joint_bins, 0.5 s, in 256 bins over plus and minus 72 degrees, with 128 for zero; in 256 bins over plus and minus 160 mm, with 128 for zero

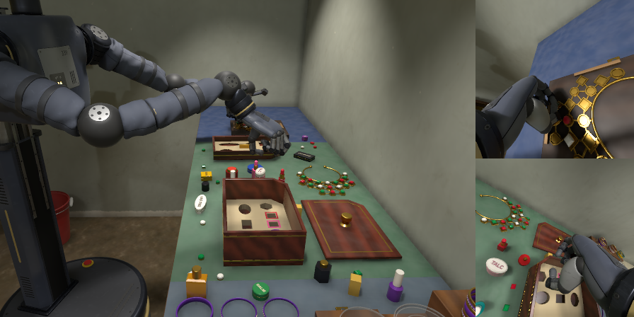R joints 67 2 -58 60 25 -75 48, 709 9 936, 5 1 -100, 100 0 5, 16, tips 17 25 106, 17 68 108, 6 44 74, -10 40 66, -21 39 60. L joints 46 39 -2 35 -13 -93 98, 473 694 808, -3 5 -100, 62 -78 -6, 0, tips 17 -39 105, 20 -50 106, 7 -43 71, -10 -40 63, -21 -39 57. Torso joints 685. Base. Camera 803 -833 1290, -19 90 -39, 98 22 2

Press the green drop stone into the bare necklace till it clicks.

127 130 128 131 128 127 128 42 128 128 128 128 128 128 128 128 128 128 128 128 128 128 128 123 130 130 143 130 117 125 7 127 143 132 125 110 133 128 127 129 128 128 130 128 128 129 128 128 128 128
